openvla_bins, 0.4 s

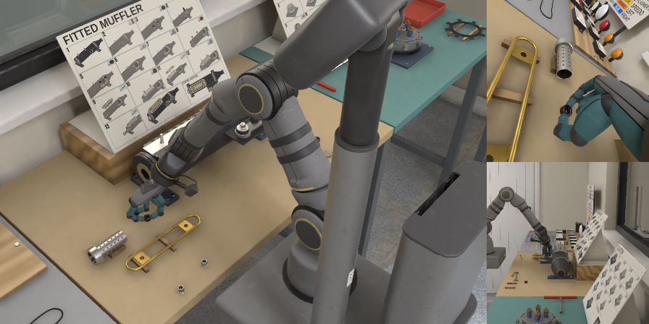R -222 134 1355, 0 76 66, -95 19 -23, 6, tips 14 26 90, 15 52 91, 6 37 55. Base. Camera 1828, 0 -75 -66

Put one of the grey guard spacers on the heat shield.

130 103 125 128 141 138 7 128 128 128 128 128 128 128 128 128 128 128 128
